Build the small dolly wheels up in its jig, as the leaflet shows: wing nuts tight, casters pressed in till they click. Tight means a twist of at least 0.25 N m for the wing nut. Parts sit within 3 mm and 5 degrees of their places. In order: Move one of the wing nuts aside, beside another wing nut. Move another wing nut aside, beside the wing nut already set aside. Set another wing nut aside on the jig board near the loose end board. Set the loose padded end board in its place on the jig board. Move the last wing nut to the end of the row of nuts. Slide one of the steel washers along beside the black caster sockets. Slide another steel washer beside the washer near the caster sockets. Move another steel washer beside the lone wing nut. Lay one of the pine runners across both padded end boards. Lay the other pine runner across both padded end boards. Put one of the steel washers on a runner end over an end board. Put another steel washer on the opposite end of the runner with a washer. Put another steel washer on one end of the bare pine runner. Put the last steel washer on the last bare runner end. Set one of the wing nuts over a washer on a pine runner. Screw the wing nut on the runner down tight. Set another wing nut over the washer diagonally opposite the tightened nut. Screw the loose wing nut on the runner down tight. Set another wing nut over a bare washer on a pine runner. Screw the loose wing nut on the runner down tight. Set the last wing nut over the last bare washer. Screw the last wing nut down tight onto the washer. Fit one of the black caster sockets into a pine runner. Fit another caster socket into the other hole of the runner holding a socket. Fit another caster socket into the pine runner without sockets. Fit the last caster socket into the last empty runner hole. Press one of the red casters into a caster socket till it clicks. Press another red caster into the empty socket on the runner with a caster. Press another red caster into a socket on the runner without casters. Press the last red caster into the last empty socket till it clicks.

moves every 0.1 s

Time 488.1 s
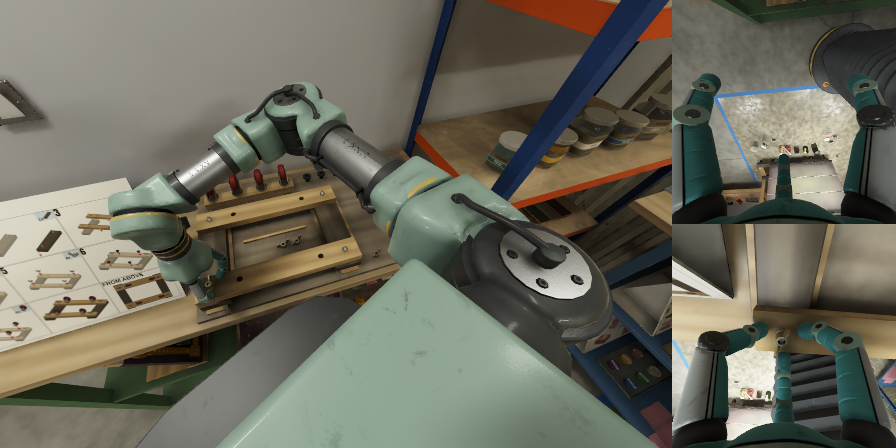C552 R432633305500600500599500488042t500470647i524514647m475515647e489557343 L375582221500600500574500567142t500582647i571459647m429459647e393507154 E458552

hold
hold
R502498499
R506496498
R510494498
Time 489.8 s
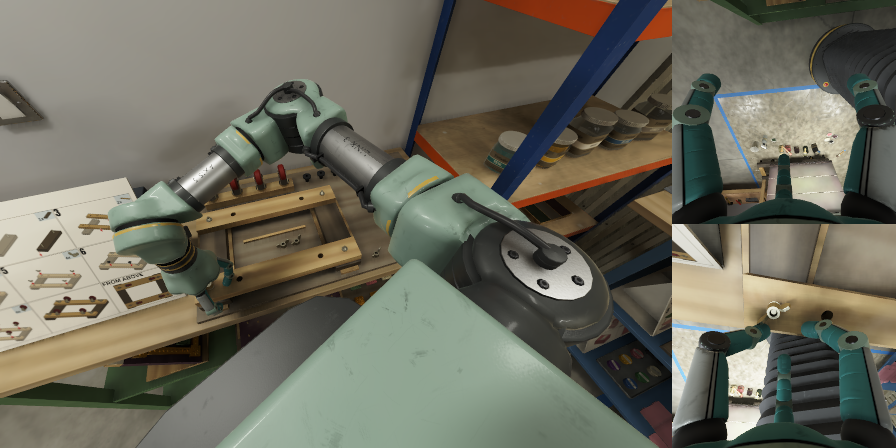C552 R436631300500600500600500496043t500473646i527516647m473516647e489555343 L375582221500600500574500567142t500582647i571459647m429459647e392507154 E458552

R495499532500497501500t500495501
R510499532
R524499522500498501500t500496501
R532499509500498500500
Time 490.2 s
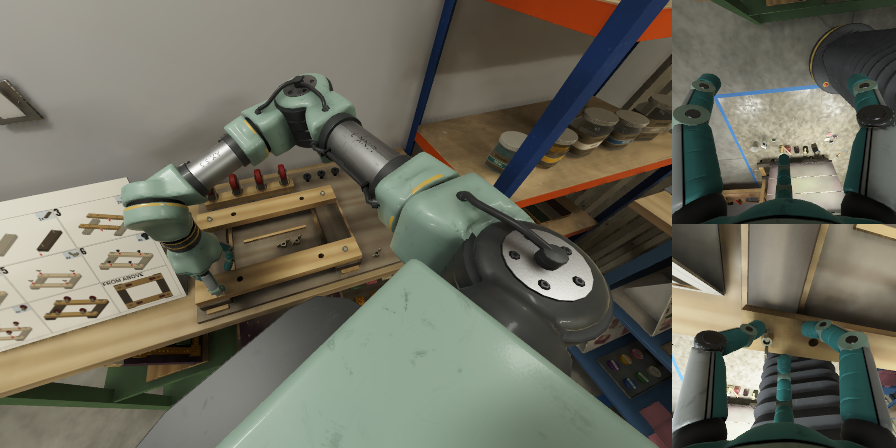C552 R436631309500600500600500499047t500467647i527516647m473516647e495554346 L376582221500600500574500567142t500582647i571459647m429459647e393507154 E458552

R531499491500497500500
R524499479t500503499
R509500471500497499500t500505499
R495500470500497499500t500505498
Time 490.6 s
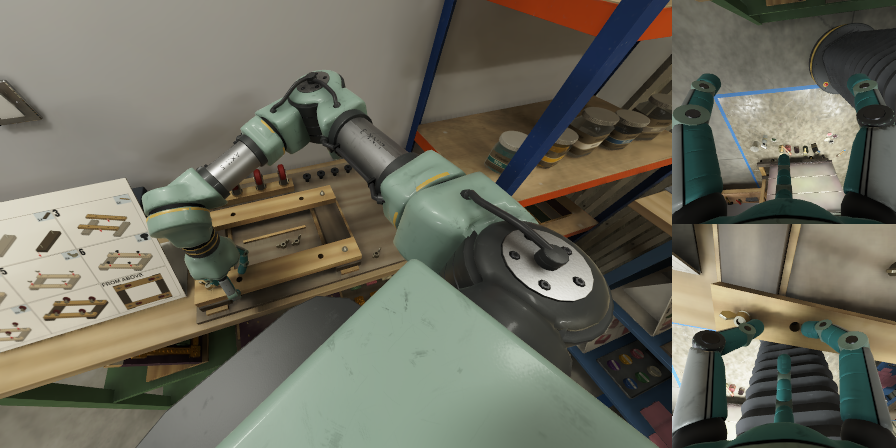C552 R444632305500600500600500501047t500467647i527516647m473516647e497554347 L375582220500600500574500567142t500582647i571459647m429459647e392507153 E458552

R480499477500497500500t500504499
R471499489500497500500
R471499507500497500500
R478499521500497500500t500497501
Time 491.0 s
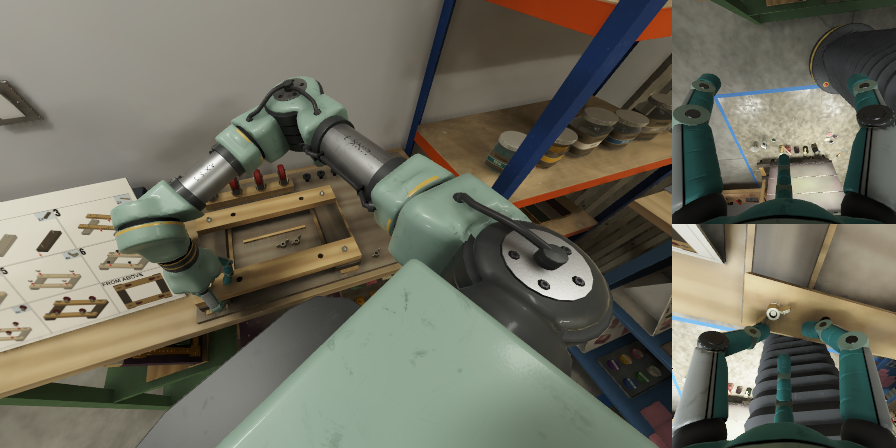C552 R436632300500600501600499505043t500473645i527516647m473516647e489555343 L375582221500600500574500567142t500582647i571459647m429459647e392507154 E458552

R493499531500497501500t500496501
R508499532t500495501
R523499524500498501500t500496501
R532499511500498500500
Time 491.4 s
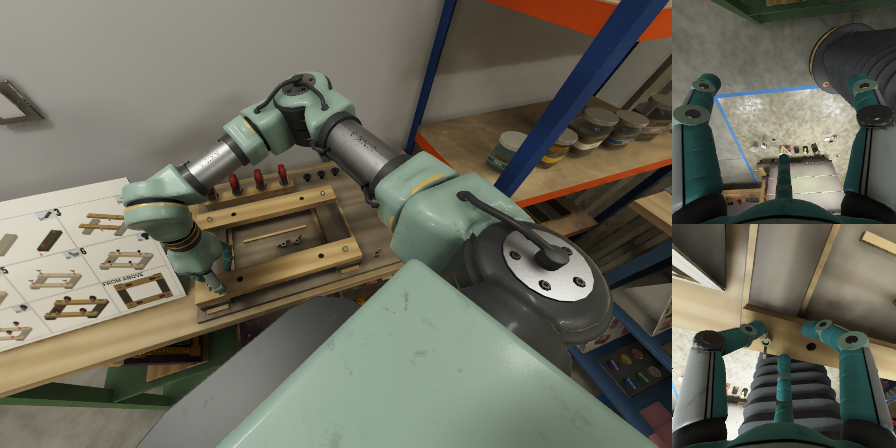C552 R436632310500600500600500508048t500466647i527516647m473516647e494554346 L376582221500600500574500567142t500582647i571459647m429459647e393507154 E458552

R532499494500497500500
R525499480500497500500t500503499
R510499471t500504499
R496500469500497499500t500505499
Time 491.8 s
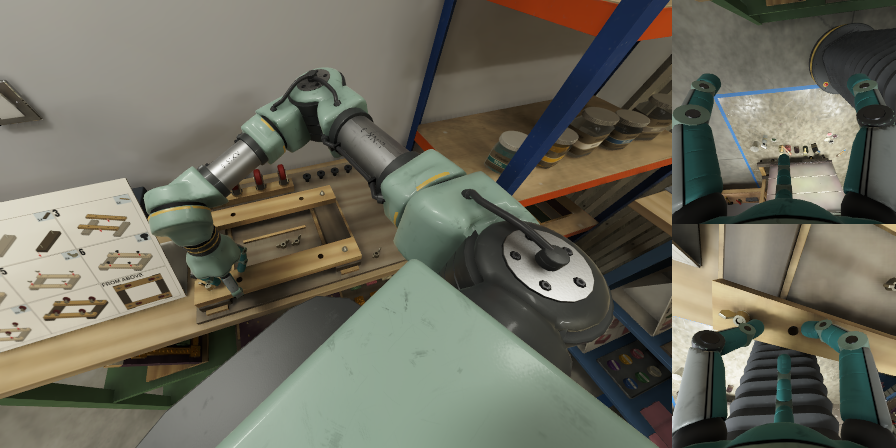C552 R444632306499600500599501511047t500467647i527516647m473516647e498554347 L375582220500600500574500567142t500582647i571459647m429459647e392507153 E458552

R481499477500497499500
R472499488500497500500t500501500
R471499506500497500500
R477499520500497501500t500497501
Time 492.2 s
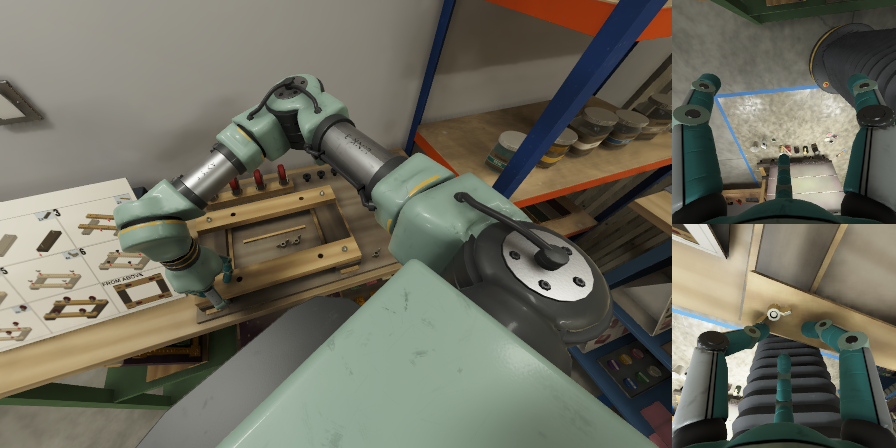C552 R436632301500600500599500515043t500472646i527516647m473516647e489554343 L375582221500600500574500567142t500582647i571459647m429459647e392507154 E458552

R491499530500497500500t500496501
R506499532t500496501
R521499525500498500500t500497501
R531499514500498501500
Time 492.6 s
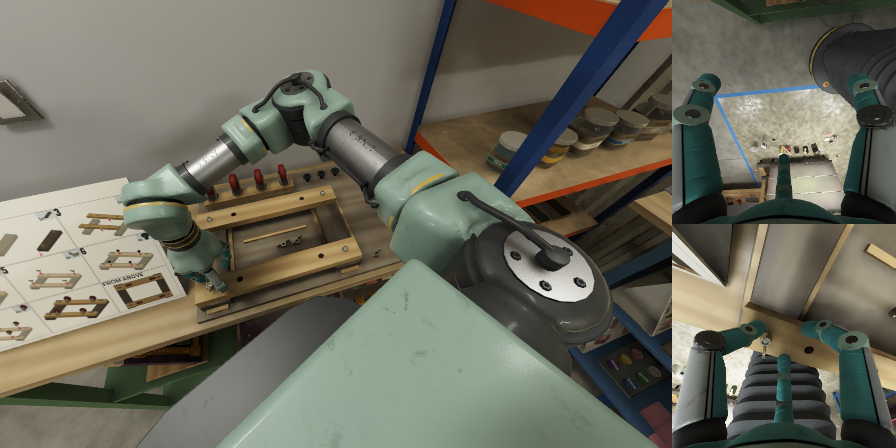C552 R436632310500600500598500518048t500466647i527516647m473516647e494553346 L375582221500600500574500567142t500582647i571459647m429459647e393507154 E458552

R532500496500497500500
R527500482500497500500t500503499
R512499471t500505499
R498499469500497500500t500505498
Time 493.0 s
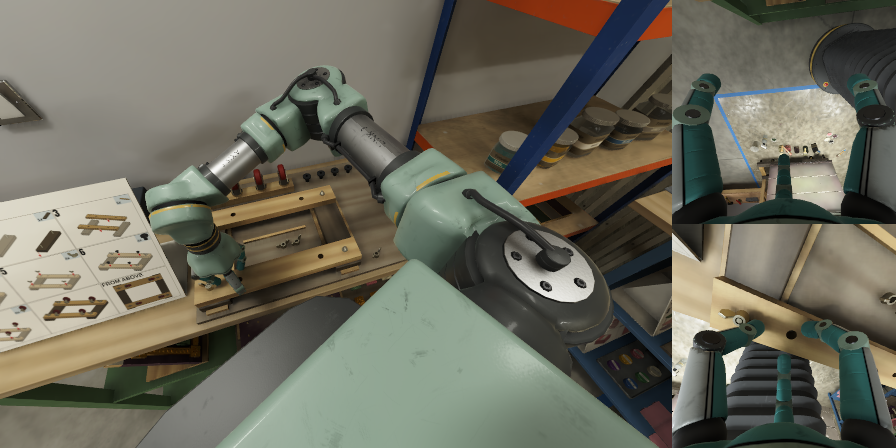C552 R444632308500600500598500521048t500466647i527516647m473516647e498553347 L375582220500600500574500567142t500582647i571459647m429459647e392507153 E458552

R482499475t500503499
R473499487500497500500
R470499504500497500500
R476499518500497500500t500497501
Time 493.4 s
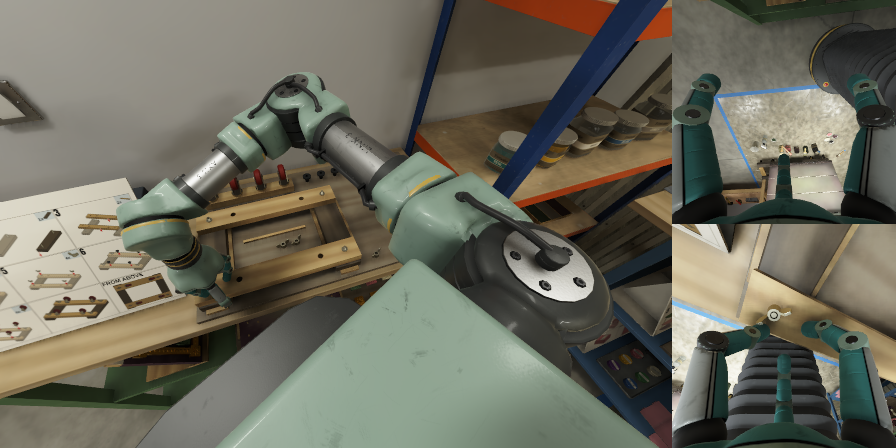C552 R437632301500600500597500524043t500473645i527516647m473516647e490553343 L375582221500600500574500567142t500582647i571459647m429459647e392507154 E458552

R491499528500497500500t500496501
R505499528t500495501
R510499521500499501500
hold
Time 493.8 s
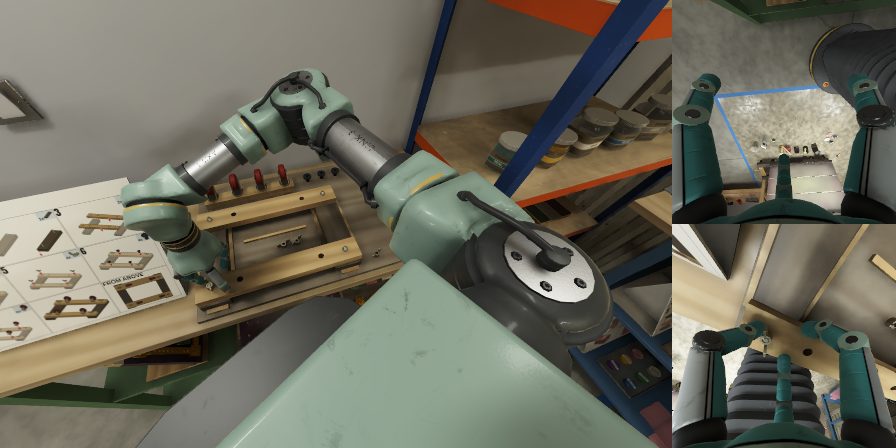C552 R435632310500600500596500527048t500466647i527516647m473516647e493553345 L375582221500600500574500567142t500582647i571459647m429459647e393507154 E458552

hold
R502499500500500500500t500503500
hold
R502499500t500504500
